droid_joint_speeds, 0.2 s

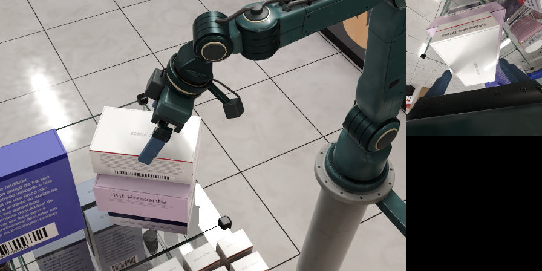R joints -1 6 93 28 58 11, 448 -74 1203, 34 -24 -91, 59 81 0, 110. Camera 676 480 1860, -33 -57 -75, -88 48 2

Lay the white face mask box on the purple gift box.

[-0.22, -0.10, -0.39, 0.70, 0.42, -0.54, 0.00]
